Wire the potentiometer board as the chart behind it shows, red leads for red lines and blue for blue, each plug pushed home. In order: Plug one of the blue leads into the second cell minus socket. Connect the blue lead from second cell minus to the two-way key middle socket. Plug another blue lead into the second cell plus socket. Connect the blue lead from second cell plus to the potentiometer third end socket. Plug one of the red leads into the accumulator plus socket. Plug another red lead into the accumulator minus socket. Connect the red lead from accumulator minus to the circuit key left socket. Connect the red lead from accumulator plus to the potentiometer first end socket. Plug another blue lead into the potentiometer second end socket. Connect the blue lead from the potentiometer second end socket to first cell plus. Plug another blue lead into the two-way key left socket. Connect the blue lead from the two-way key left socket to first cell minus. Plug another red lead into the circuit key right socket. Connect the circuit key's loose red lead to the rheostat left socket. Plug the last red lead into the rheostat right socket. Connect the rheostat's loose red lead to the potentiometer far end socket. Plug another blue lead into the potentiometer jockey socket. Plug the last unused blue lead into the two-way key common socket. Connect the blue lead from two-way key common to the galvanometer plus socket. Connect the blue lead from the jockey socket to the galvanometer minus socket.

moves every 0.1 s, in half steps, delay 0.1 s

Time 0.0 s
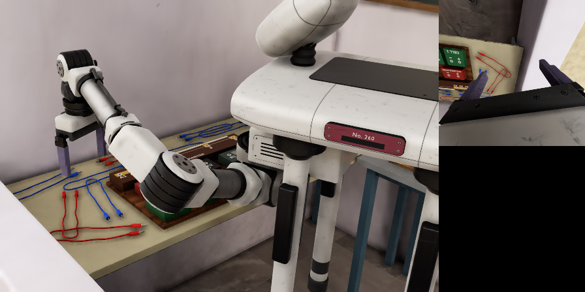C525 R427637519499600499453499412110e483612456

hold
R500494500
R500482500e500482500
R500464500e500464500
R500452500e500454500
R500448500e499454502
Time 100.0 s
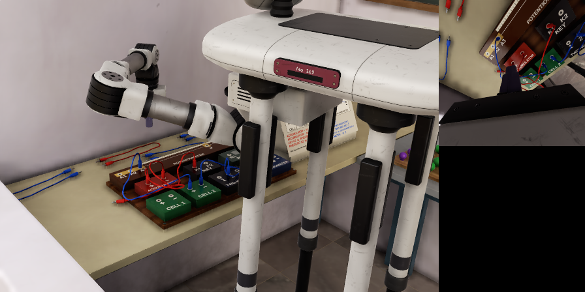C525 R445662633499600504599500514000e438603541

R403532451536442513500
R410542456534440517500
R419550459531440520500
R430556463527440525500e520538446
R442558468526440529500e512548462
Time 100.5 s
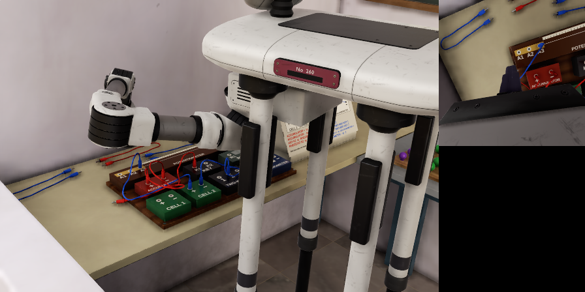C525 R421671621477593529578500563000e445611514

R456562475522440532500
R468566482519442530540
R482562491511462521540
R491552497504482512540
R497530497500494504540
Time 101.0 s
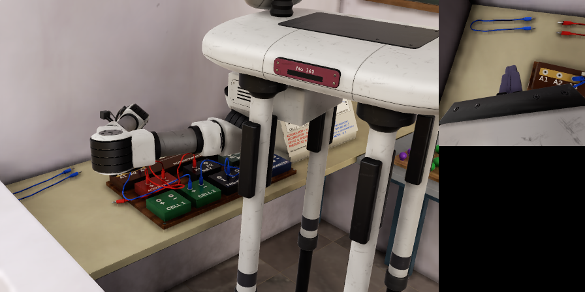C525 R410686614443578526541500591000e445626511

R500510500501498503540
R500502500499500502540
R500500500500500500527
R500500500
hold
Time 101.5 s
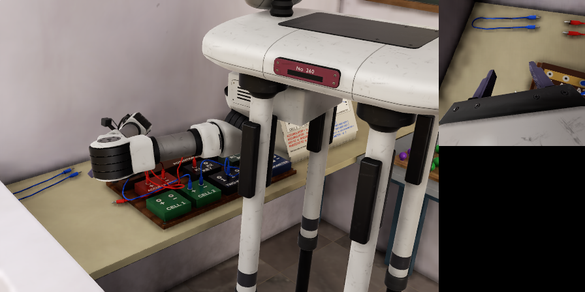C525 R409691614439575524536500593076e445629512

hold
R510494495496484494462
R522490487495466485500
R543498477495450479500e478500541
R556512470496440475500
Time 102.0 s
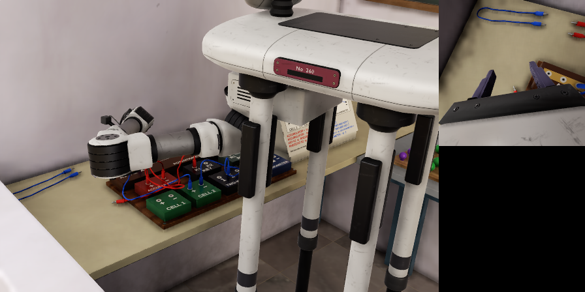C525 R413690612441580513521500598065e443629515

R559532468497436473500
R551546472499438474500
R534552483501456481500
R516546491502474490500
R506528496
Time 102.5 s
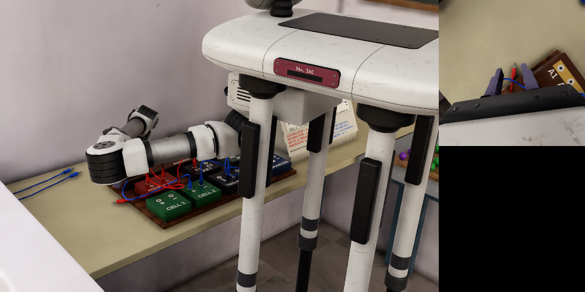C525 R425700606458590488473500596038e440638524

hold
hold
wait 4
R498500499500500500485
hold
R500500500
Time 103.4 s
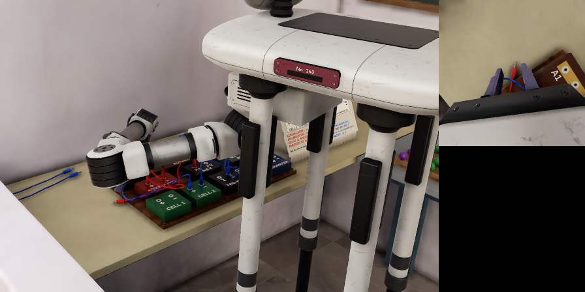C525 R425702605459590487470500595038e440640524

hold
hold
hold
R500506500500502500500
R499518502500506500500
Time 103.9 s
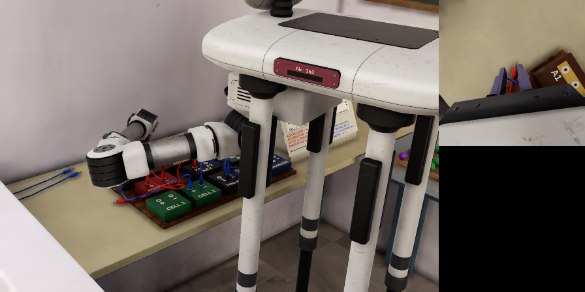C525 R425702605459590487470500595023e440640524

R499522502499508502500
hold
R500504500500502500500
hold
hold
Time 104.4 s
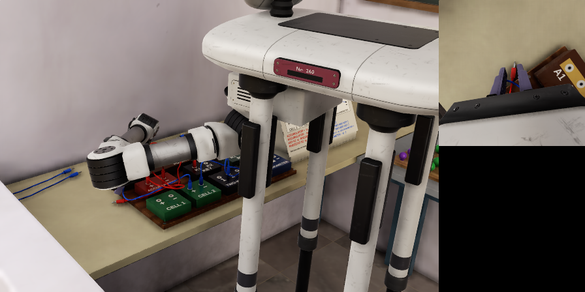C525 R425705606458590489474500597023e440641524

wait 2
R500504500500502500500
R500508500
R503512499499504502500
R503512499499504502500
R500512500500504500500
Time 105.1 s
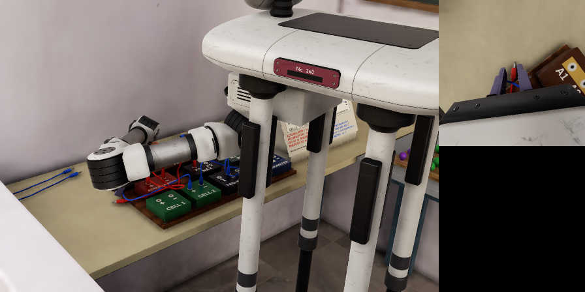C525 R425707606457590489476501597023e440642523

R500512500500504500500
R502512501
R504510500
R504510500
R505510498
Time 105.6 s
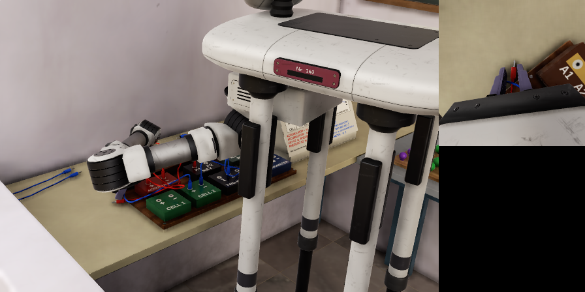C525 R426710606457590490478501598023e440643523

R505510498
R504510500
R504512500
R504512500
R504510500
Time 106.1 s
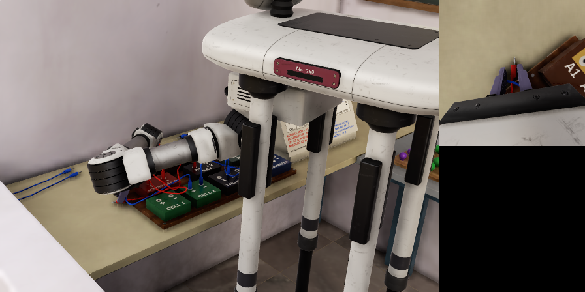C525 R427713605457590490478501598023e441644523

R504510500
R502510501
R500506500
hold
hold
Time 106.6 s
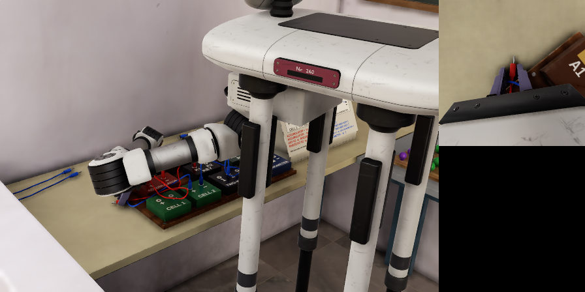C525 R427715605457590490478500598023e441645523

R500502500500500500477
hold
hold
hold
hold
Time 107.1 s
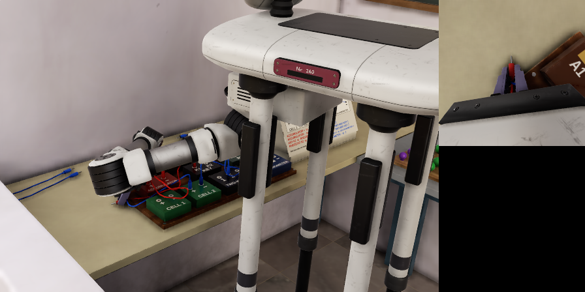C525 R427715605457590490478500598011e441646523

hold
hold
hold
R485470505
R472438511501500498500
R468412516503500486500
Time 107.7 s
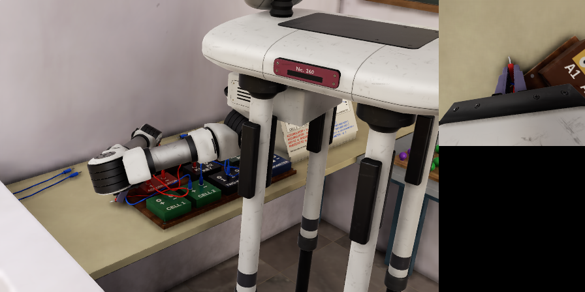C525 R425711606457590490478500598010e441644523

R474400518507500475500
R480394520508500467500
R485394524508500462500
R488392532508500460500
R494396538510500457500e485458535
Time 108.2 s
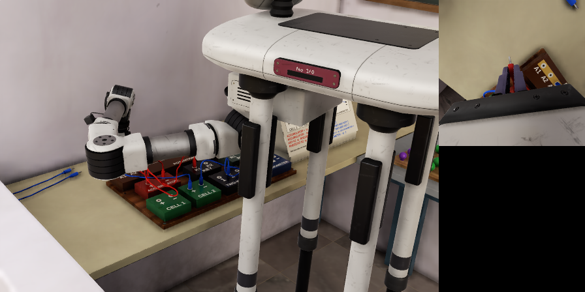C525 R420684611483598496478500598010e439634524

R498408551513500447500
R502426563514500439500
R507472569514502433500
R507518567514500433500e486514572
R508558554514500439500
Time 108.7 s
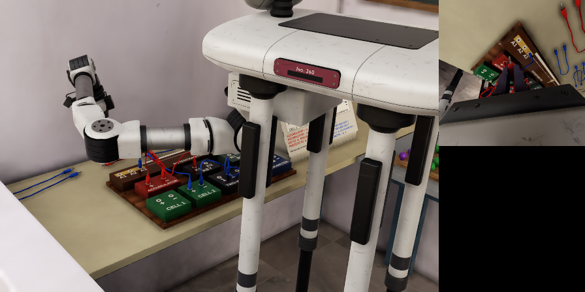C525 R420667626535593507479500598010e435631539

R505574538513498447500
R506590524512498451500
R503592514509500459500
R504578508506500472500
R503556503502500488500
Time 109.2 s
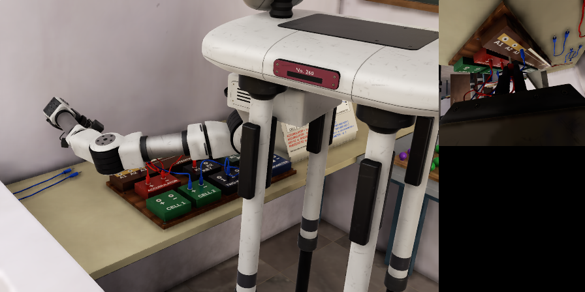C525 R421688634572567516479500598010e435646553

R502530501
R500512500
hold
hold
hold
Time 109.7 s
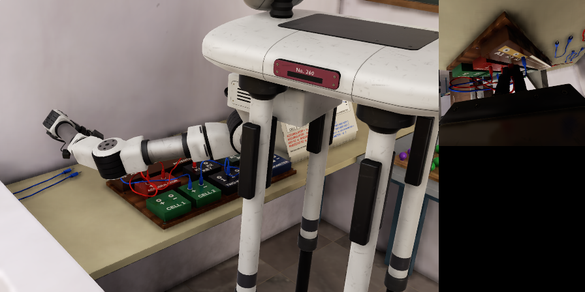C525 R422694635574565517478500598010e436651556

R500498500
hold
hold
hold
hold
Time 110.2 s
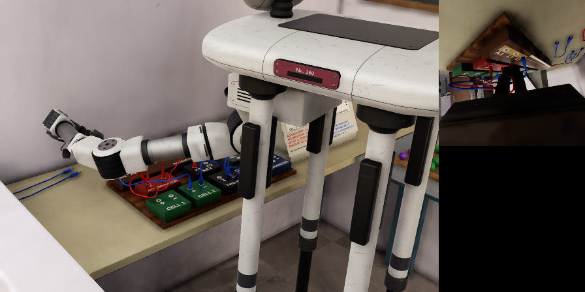C525 R422694635574565517478500598010e436651556

hold
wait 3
R505506498500500496500
R508512495499500491500
R506518496
R503520499
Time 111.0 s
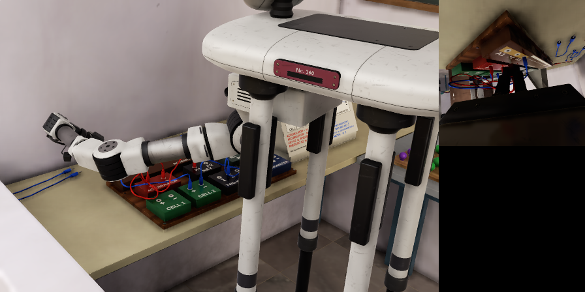C525 R423695634576562516478501598010e436652556

R500520500
R500518500
R500512500
hold
hold
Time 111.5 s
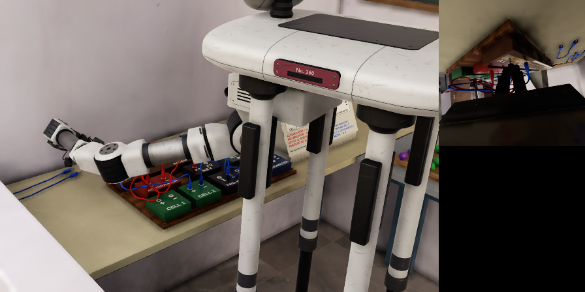C525 R423699634577562516478501598010e437654557

hold
R498510499
R498520499
R500530500500500500500
R500532500
R498528499
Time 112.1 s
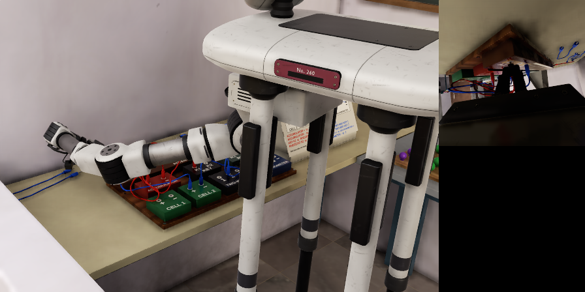C525 R423702634578561517479500598010e437656557

hold
hold
R498510499
R498504499499500504513
R498502499
hold
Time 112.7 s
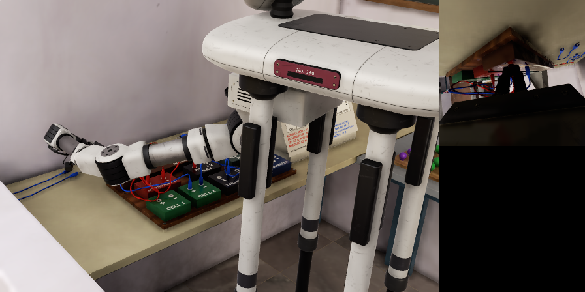C525 R423703634577561517479500598010e437656557

hold
hold
hold
R496496499
R476480495
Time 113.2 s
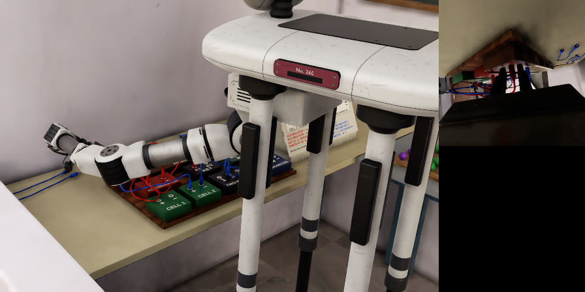C525 R423703634577562516479501598023e437656557

R452462491
R437442487
R436436489499506504500e492436557
R450450496497524518500e494426568
R466474505498544533500e502430563
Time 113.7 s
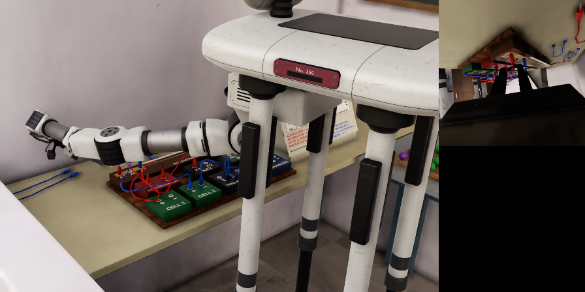C525 R409690631576564514482501598023e435646565

R476490508499554542500e502438546
R475494510501554543500
R472496511506554541500
R469498514511554540500
R467500515516554538500
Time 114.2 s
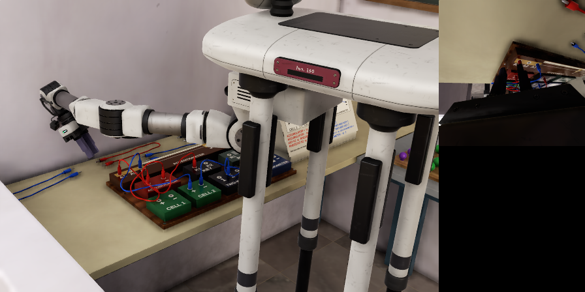C525 R402688634547587485530500596023e435631576

R464500516520554537500
R463502518524552534500
R463506518526552533500
R463508518529552530500
R463508518533552527500
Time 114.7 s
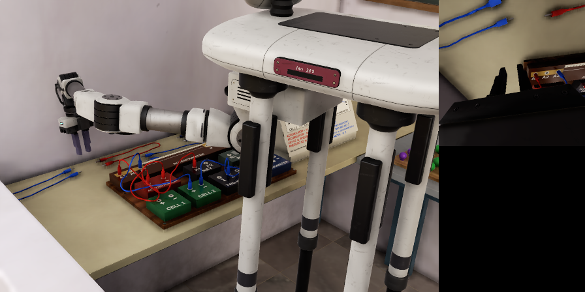C525 R392688638510599490572500570023e434625569

R463512518534552523500
R465516519535552520500
R468516518539554517500
R471518515540554513500
R474520514541552509500
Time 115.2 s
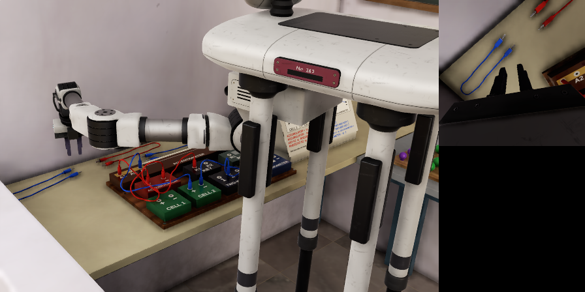C525 R383692643494597522596500526023e433630555

R476524512541552505500
R479526509540552500500
R485526507542554496500
R488526504541552494500
R490528503538550491519
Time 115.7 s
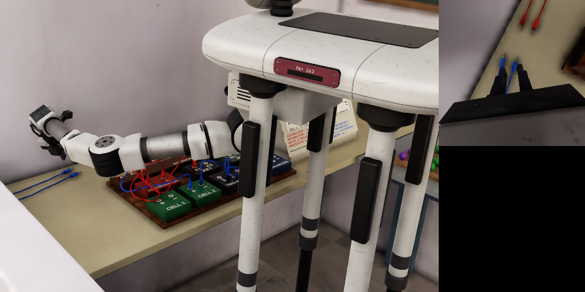C525 R378698646514582555597499478023e435646550

R495534502526538493500
R499538504515522495500
R500526500
R500510500502502501500
hold
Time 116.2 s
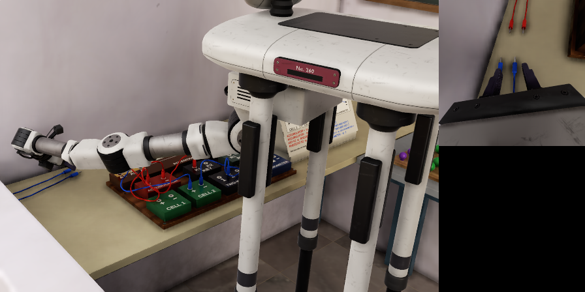C525 R377706646532571563589499455042e437652567

hold
hold
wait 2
R505510508498496499483
R511522517497492501500
R511532517497490501500
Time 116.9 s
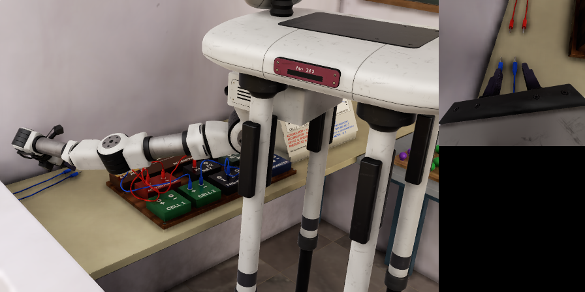C525 R377706647531571563590499456042e437653566

R508532512499492502500
R505530508500494500500
R503526503
R502520501
R502512501
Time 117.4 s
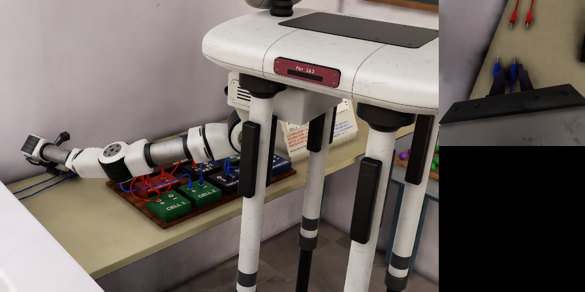C525 R379714650527572564592500462025e438658563

hold
hold
R500504500500500500475
hold
hold
hold
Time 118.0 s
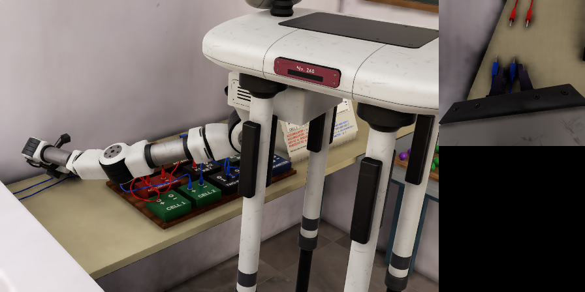C525 R379715650526571565592500462020e439659563

hold
R502504501
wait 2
R504472501496500500500
R506438500493500502500
R509410499483496506500
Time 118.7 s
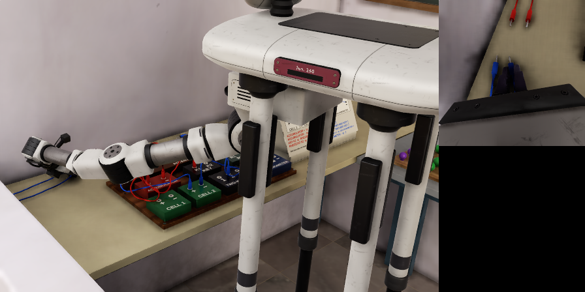C525 R379715650527572564593500462010e438658562

R518406498471490510500
R527406497463486514500
R534410495459486513500
R545412493458486510500
R557416491456486509500
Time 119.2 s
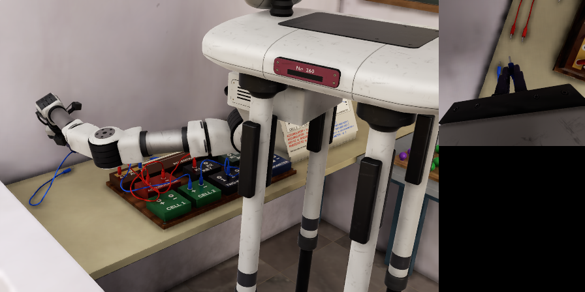C525 R385690649513589544596500471010e434640553

R568426489452486510500
R579434489448484508500
R593452485444482507500
R602470483440480506500
R604498483435480503500
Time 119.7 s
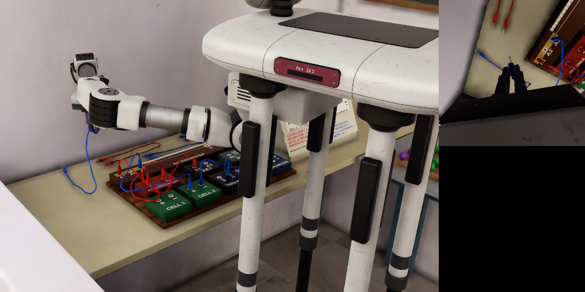C525 R404671646500600502599500486010e434615560

R597522485433480503500e523474609
R582548486434480499500e531482616
R564564488437480498500e539496623
R544574491442482495500e539530619
R525578495451484495500e533566600
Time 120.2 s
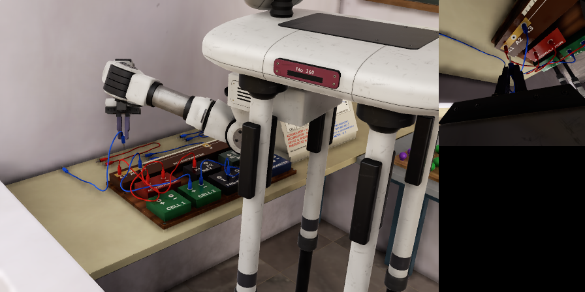C525 R426678642503585447600500506010e441608587

R511572498469490497500
R507556498
R503530499
hold
hold
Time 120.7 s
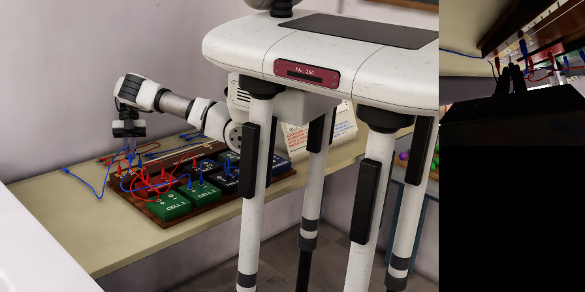C525 R430694641510569428599500514010e446621602

hold
hold
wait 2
R498504499496500499500
R497508497494500498500
R497510497
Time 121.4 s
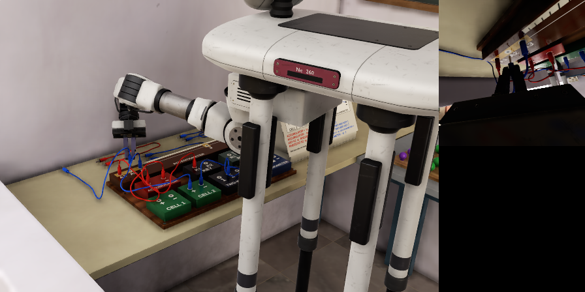C525 R430694641510569429599500513010e446621602

R498510499498500499500
R500514500
R500516500
hold
R500504500
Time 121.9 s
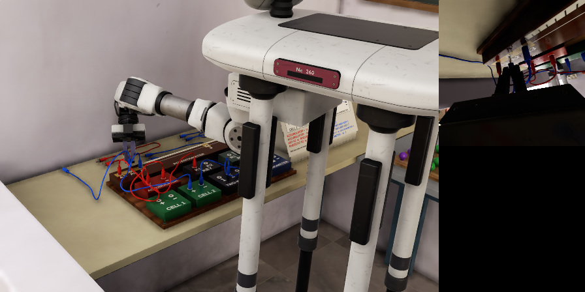C525 R429697641511567427599499514010e447624604

hold
hold
R500510500
R500520500
R500530500
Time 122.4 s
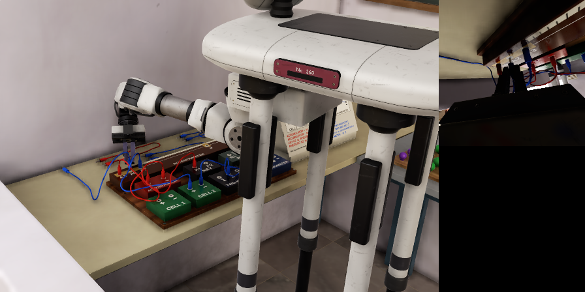C525 R429698641511567427599499514010e447625604

R501530498
R501526498
hold
hold
hold
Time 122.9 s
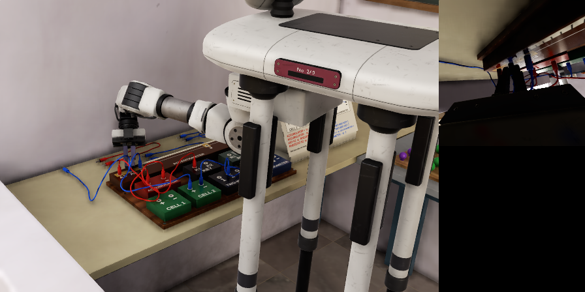C525 R429701641511566426599499514010e447627605

R500510500
R500504500503500499512
R500502500
hold
hold
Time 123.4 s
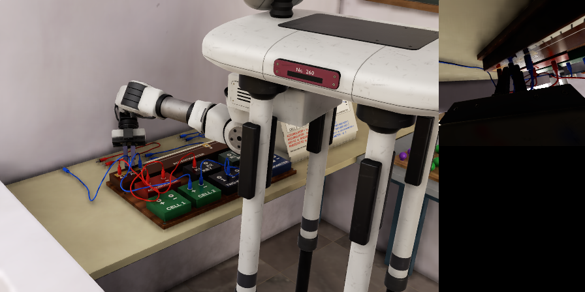C525 R429701641511567426599499514010e447627605

hold
hold
R499496504504500501500
R495478524512500502500
R493456547523500502500
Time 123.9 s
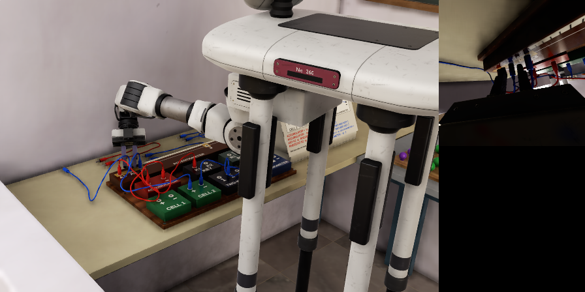C525 R429701641510569428599499514022e447626604

R488436560528498504500
R480428561530496505500
R465442542542490507500
R446464520556484510500
R423480506563478513500
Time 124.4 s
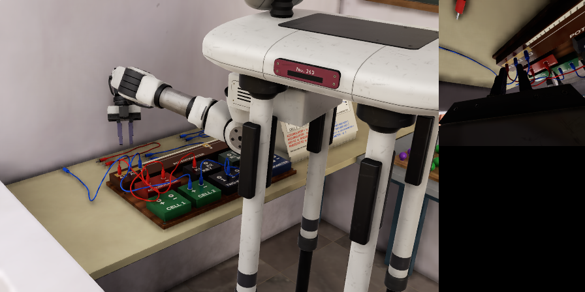C525 R423686655509588453598499518022e446616601

R405490503565478516519
R392498503561478519500
R387502499559478520500
R384508497558478522500
R382514495559480524500
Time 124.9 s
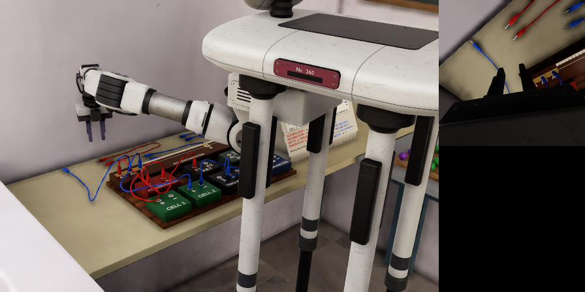C525 R397684655497600508593500536038e437610572

R389520495560480527500
R402526493559478530534
R421530494558476534500
R443534494556478534500
R469536497540486524500
